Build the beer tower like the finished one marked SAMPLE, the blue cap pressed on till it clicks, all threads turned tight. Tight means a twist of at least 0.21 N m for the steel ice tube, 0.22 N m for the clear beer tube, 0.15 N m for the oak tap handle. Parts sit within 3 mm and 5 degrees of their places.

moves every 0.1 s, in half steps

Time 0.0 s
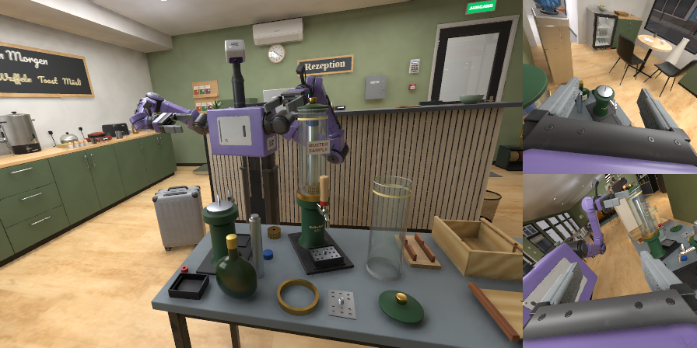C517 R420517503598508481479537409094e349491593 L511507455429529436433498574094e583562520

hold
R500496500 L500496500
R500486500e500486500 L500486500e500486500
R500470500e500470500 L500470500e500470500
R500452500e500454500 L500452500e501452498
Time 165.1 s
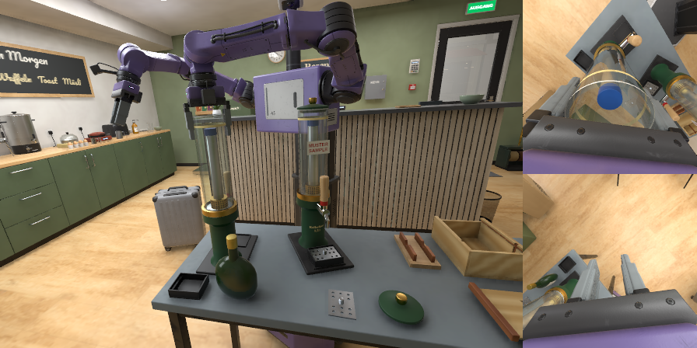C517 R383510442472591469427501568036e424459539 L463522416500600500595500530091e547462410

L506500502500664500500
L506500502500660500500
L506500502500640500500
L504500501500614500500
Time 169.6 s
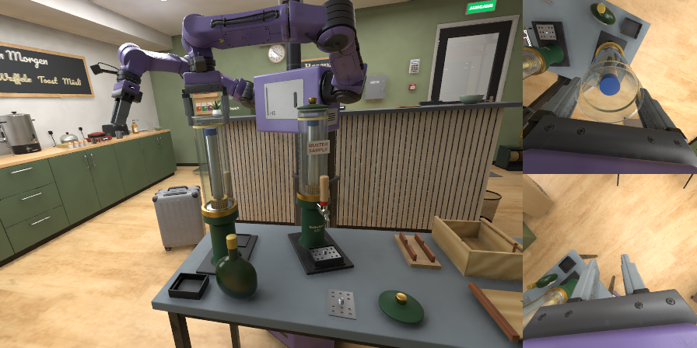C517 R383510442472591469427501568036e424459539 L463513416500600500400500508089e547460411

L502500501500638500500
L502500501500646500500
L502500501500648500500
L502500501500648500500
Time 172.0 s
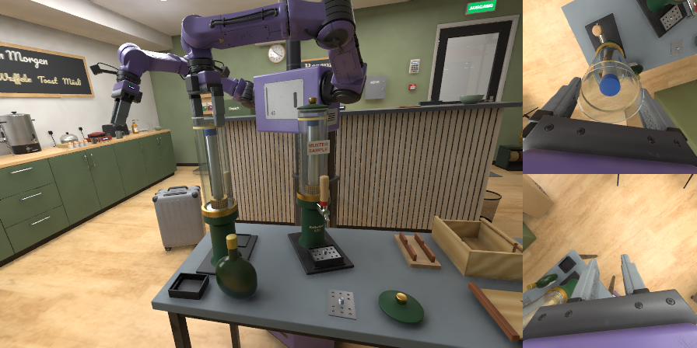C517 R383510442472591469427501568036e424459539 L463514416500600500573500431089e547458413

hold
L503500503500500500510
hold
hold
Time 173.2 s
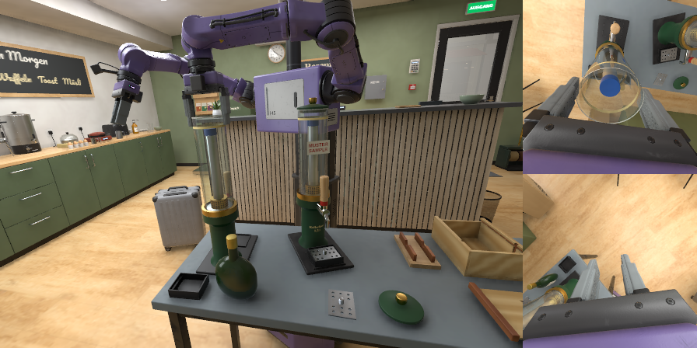C517 R384510442471591468427501568036e424459539 L463514416500600500599500488094e547458413

L500500500502336501500
L500500500502336501500
L500498500502334501500
L501498498500334500500
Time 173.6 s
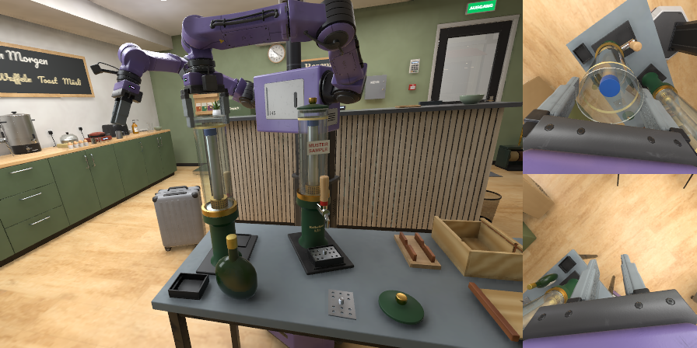C517 R384510442471591469427501568036e424459539 L463514416500600500580500559094e547459412

L501498498500334500500
L502500501500334500500
L502500501500334500500
L502500501500334500500
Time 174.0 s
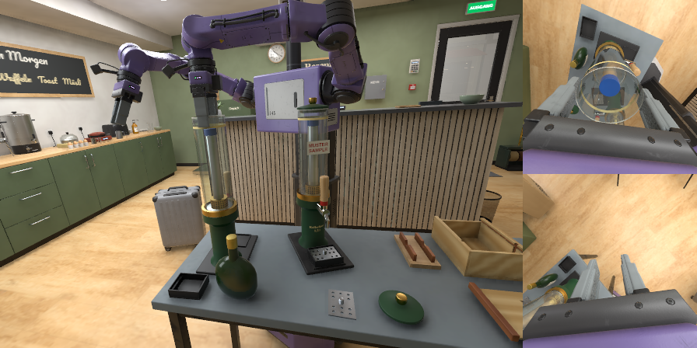C517 R384510442472591469427501568036e424459539 L463514416500600500494500600094e547459412

L500500500500336500500
L500500500500336500500
L500500500500336500500
L500500500500338500500
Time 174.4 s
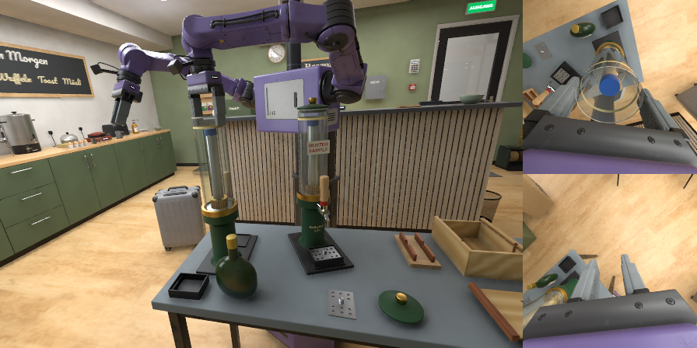C517 R384510442471591469427501568036e424459539 L463514416500600500420500559094e547460412

L500500500500356500500
L500500500500382500500
L500500500500422500500
L500500500500454500497
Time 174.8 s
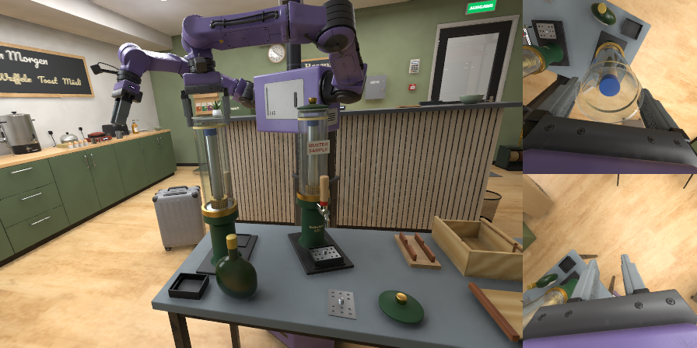C517 R384510442471591469427501568036e424459539 L463514416500600500400500495094e547460411

hold
L500500500500492500497
hold
L500500500500504500497
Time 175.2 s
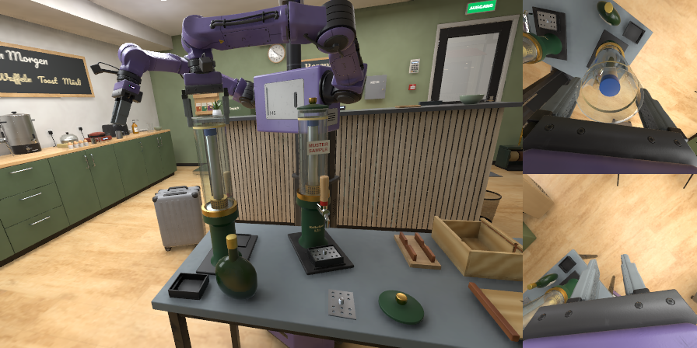C517 R384510442471591469427501568036e424459539 L463514416500600500401500486090e547460411

L500500500500526500500
L500500500500556500500
L500500500500592500500
L500500500500620500500
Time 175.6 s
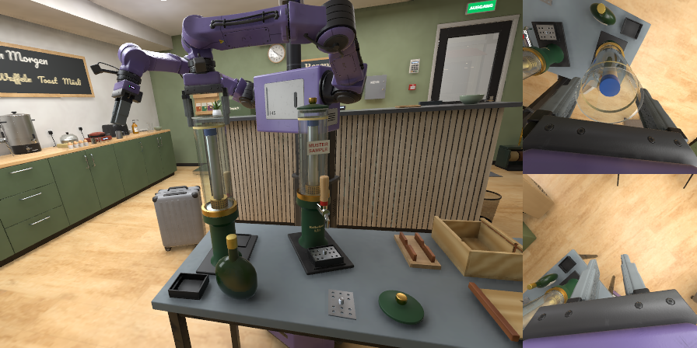C517 R384510442471591468427501568036e424459539 L463514416500600500400500509090e547460411

L500500500500636500500
L500500500500644500500
L500500500500648500500
L500500500500650500500
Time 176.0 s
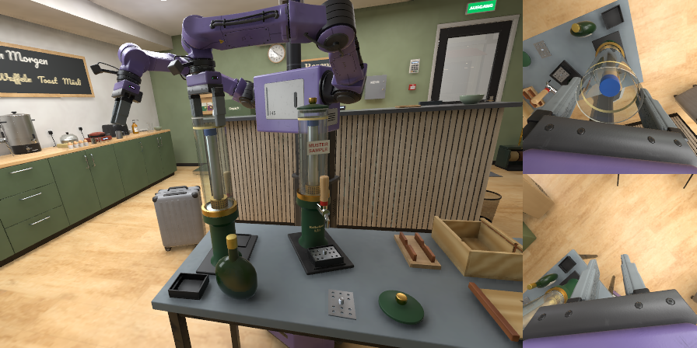C517 R384510442472591469427501568036e424459539 L463514416500600500432500574090e547460412

L500500500500650500500
L500500500500650500500
L500500500500650500500
L500500500500650500500
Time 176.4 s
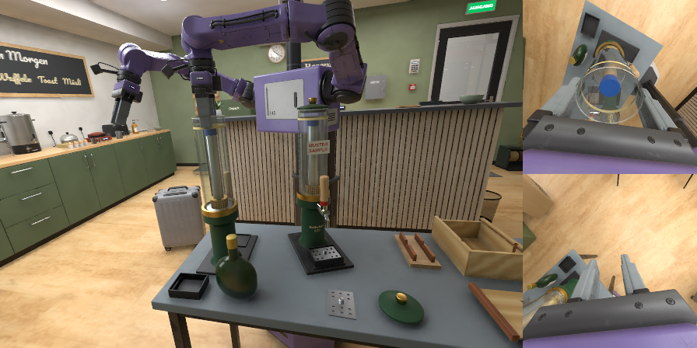C517 R384510442471591469427501568036e424459539 L463514416500600500506500600090e547459412

L500500500500650500500
L500500500500650500500
L500500500500650500500
L500500500500650500500
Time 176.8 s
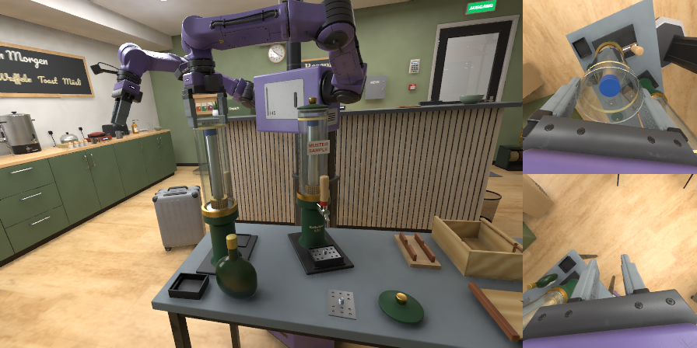C517 R384510442471591469427501568036e424459539 L463514416500600500576500565090e547459412

L500500500500648500500
L500500500500648500500
L500500500500650500500
L499500502500648500500
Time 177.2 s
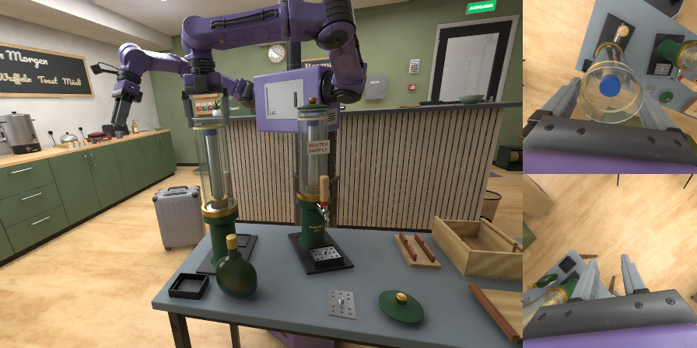C517 R384510442471591469427501568036e424459539 L463514416500600500600500493089e547458413

L499500502500632500500
L501500503500608500500
L500500500500572500500
L498500499500540500497
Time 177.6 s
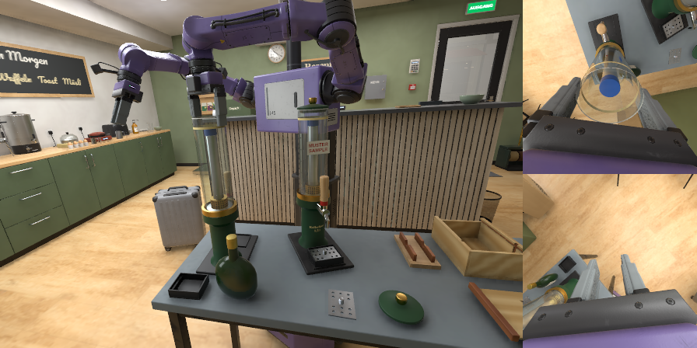C517 R384509442471591468427501568036e424459539 L463514416500600500578500437090e547458413

hold
L500500500500508500500
hold
L500500500500504500507
hold
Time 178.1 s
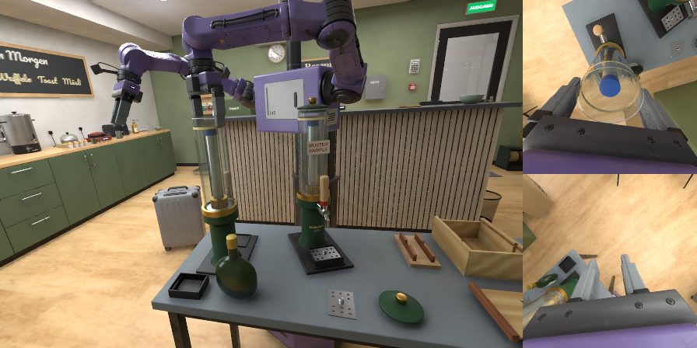C517 R384510442471591469427501568036e424459539 L463514416500600500573500432090e547458413

hold
L499500502500504500510
hold
hold
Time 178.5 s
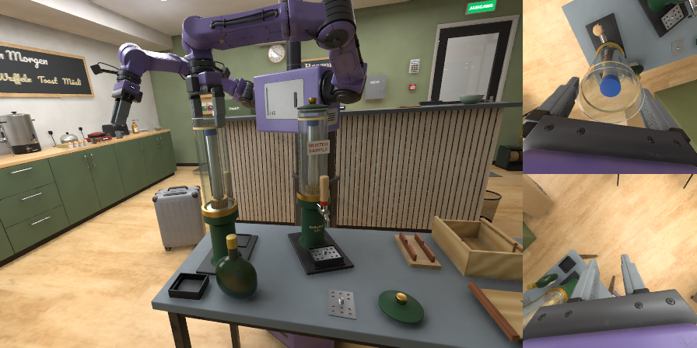C517 R383510442471591469427501568036e424459539 L463514416500600500573500431094e547458413

hold
L502478501
L504454500500498500500
L518426492503484499500
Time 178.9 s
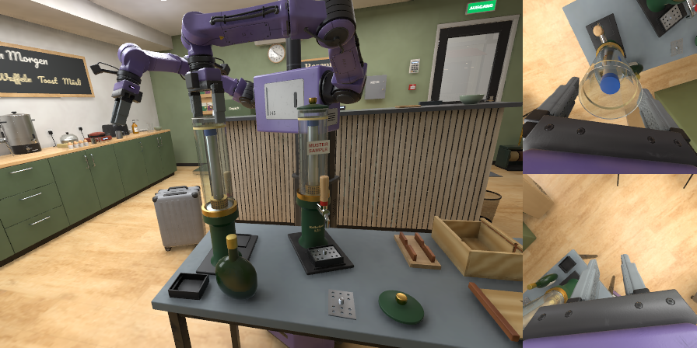C517 R383510442472591469427501568036e424459539 L463512416500600500572500431094e547457413

L538414485503466497460
L572428468506434496460
L604454452508404495460
L627490442512382496486
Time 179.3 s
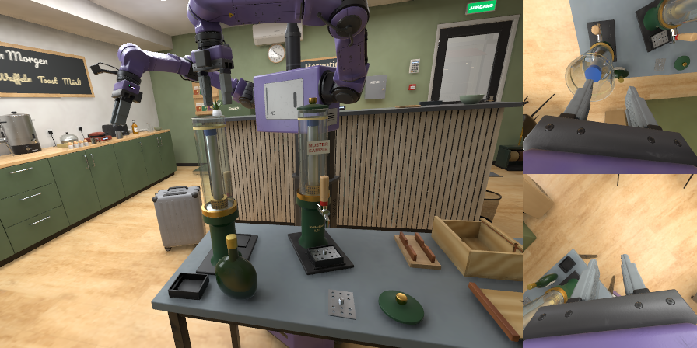C517 R383510442472591468427501568036e424459539 L474500411501600503592500460048e555452413

L635518438514374497500
L631548443515374499500
L621572448515376499500
L612590453515380501500
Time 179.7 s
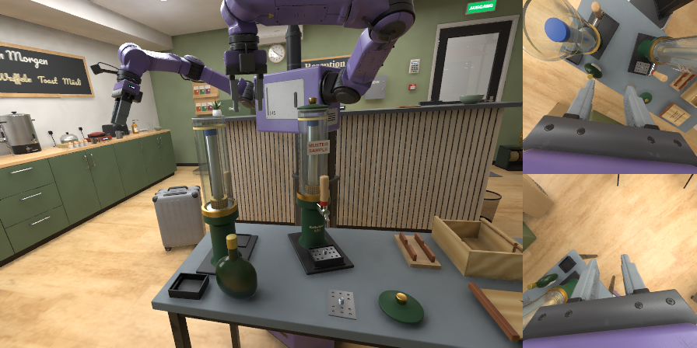C517 R384510442472591469427501568036e424459539 L493507402496599510597501526048e576457405

L607600455514382503500
L603606456510386506500
L601608455510388508500
L599606454508390507500
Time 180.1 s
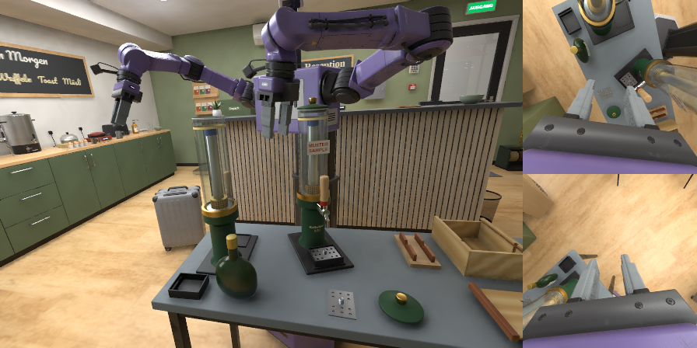C517 R384510442472591469427501568036e424459539 L509523395486598511564501576048e597470403

L596604456507392509500
L594600457505396508500
L589600457503398510500
L587596456501402509500
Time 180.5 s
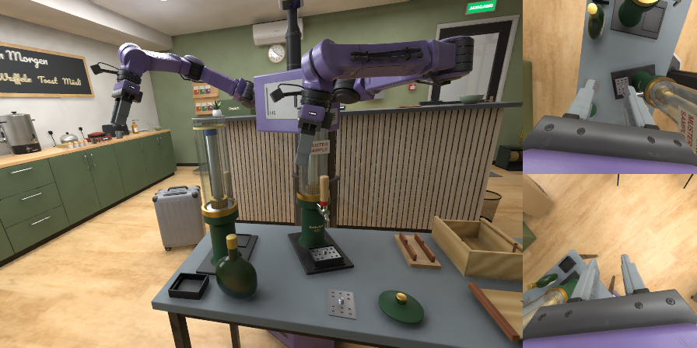C517 R384510442472591468427501568036e424459539 L524539388477597503514500599048e615483408

L587596456500404511500
L587594458498406510500
L585590458498408510500
L582588459497412507500
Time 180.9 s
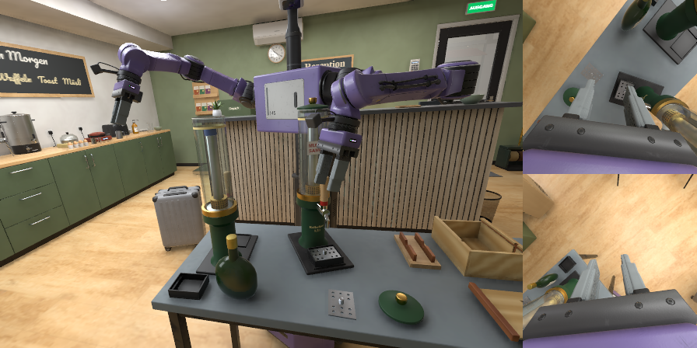C517 R384510442472591469427501568036e424459539 L537554381473596490465500594048e628495417

L582586459495414507500
L582586461493416506500
L582586461493416506500e533526547
L582586461493416506500
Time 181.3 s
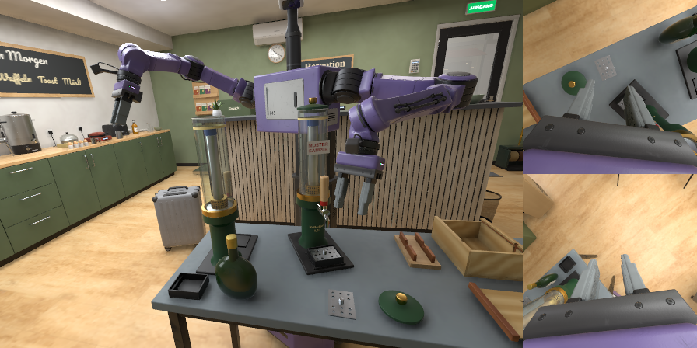C517 R384509442472591468427501568036e424459539 L550567375477595476427500569048e635502426

L584586459493416506500
L586588460492416503500
L586588460492418503500
L585590462491418501500
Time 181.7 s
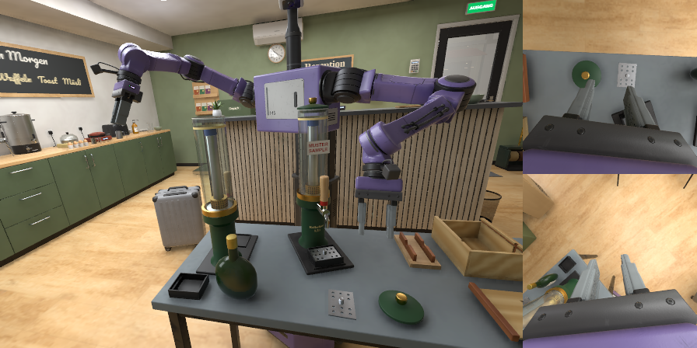C517 R384510442471591468427501568036e424458539 L563581369489593465405500531048e637504430

L582590465491422501500
L574588469491430501500
L562584472494440500500
L543574478496458500500
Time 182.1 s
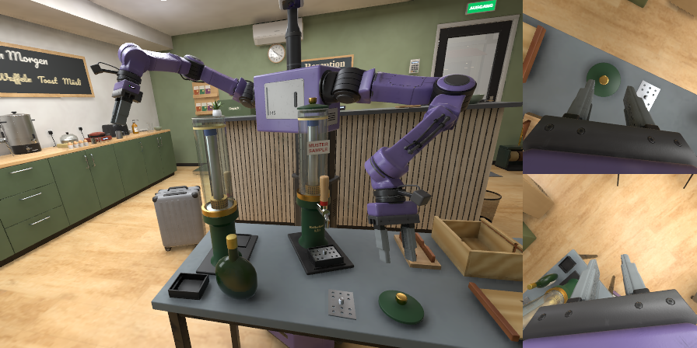C517 R384509442471591468427501568036e424458539 L574594364502592460400500494048e635504427

L525560484
L512540490498488499500
L506520496
hold
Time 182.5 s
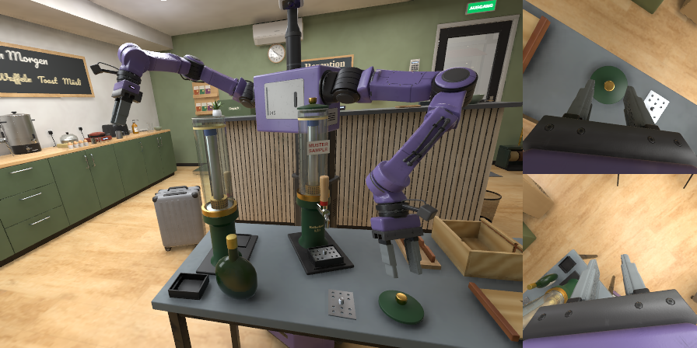C517 R384510442471591469427501568036e424458539 L576601362506591459401500486048e630501420

hold
hold
hold
L498514495
L499530491
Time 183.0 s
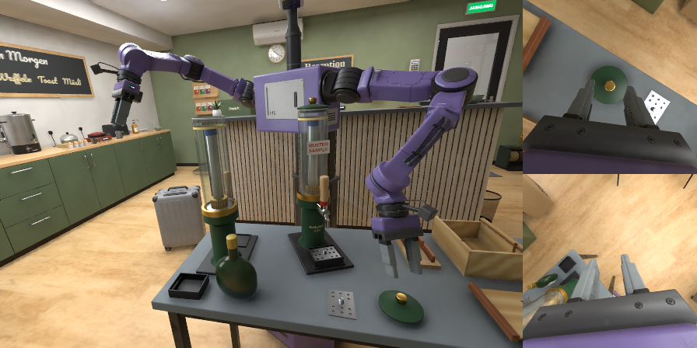C517 R384510442471591469427501568036e424458539 L576601362506591459401500486048e630500420

L501548487498502499500
L501560485
L498566489
L494566493
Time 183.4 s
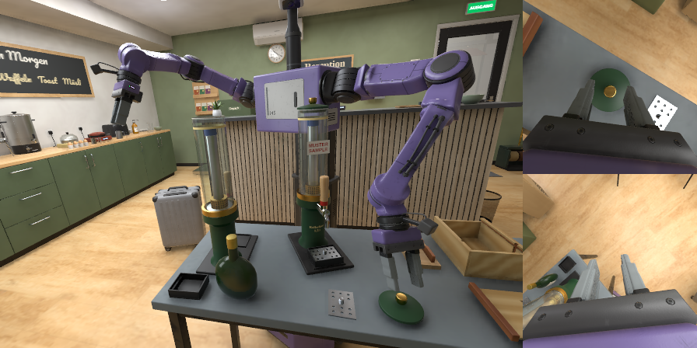C517 R383510442471591469427500568036e424458539 L577609360506591458401501487048e617492408

L494556498
L496542500
L497528501
L499516502
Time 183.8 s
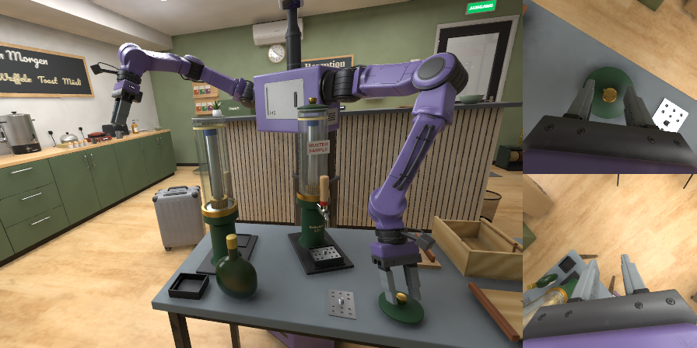C517 R384510442471591469427500568036e424458539 L576616360506591459401500487048e608494404

hold
hold
hold
hold
L500500500499500502460
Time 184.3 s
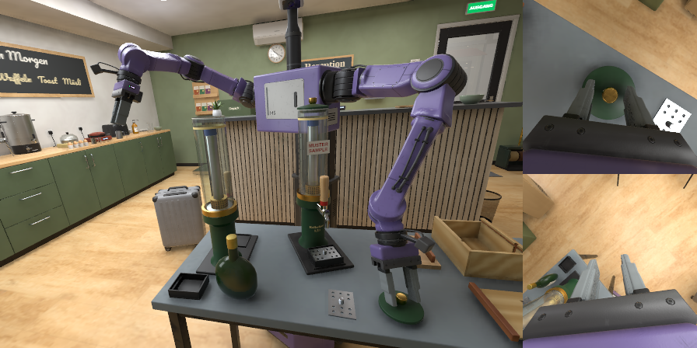C517 R384510442471591469427501568036e424458539 L576618360506591459401500487048e608494403

L500500500499500502460
L500500500500500500460
L500500500500500500477
hold
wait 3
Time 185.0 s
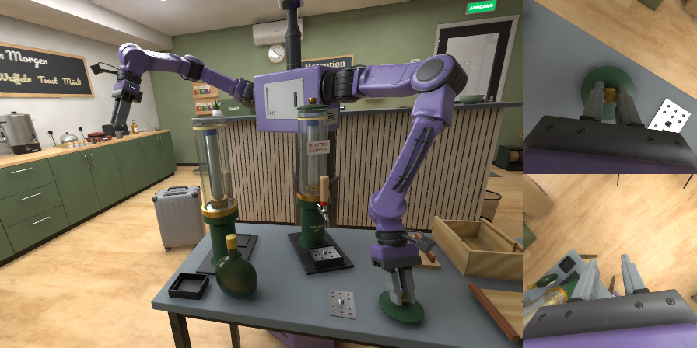C517 R384510442471591469427501568036e424458539 L576618360505591458401500487023e608495403

L501474498
L500448500
L487414506500506500500
L469394518500512500500e608510569
